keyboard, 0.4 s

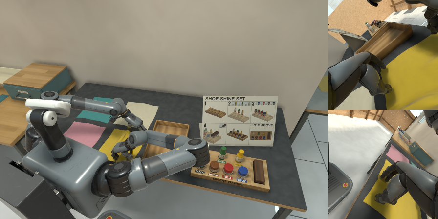R -270 960 689, -4 100 2, -95 -4 30, 50, tips 17 14 124, 27 80 125, 6 80 125, -13 40 67. L -206 961 882, 2 100 -2, -95 3 30, 49, tips 16 -14 124, 27 -79 124, 6 -80 124, -13 -40 66. Base. Camera 994, -2 66 75, 100 3 0

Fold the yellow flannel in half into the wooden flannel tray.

R> d5 f3 s3 L> d5 f2 s2
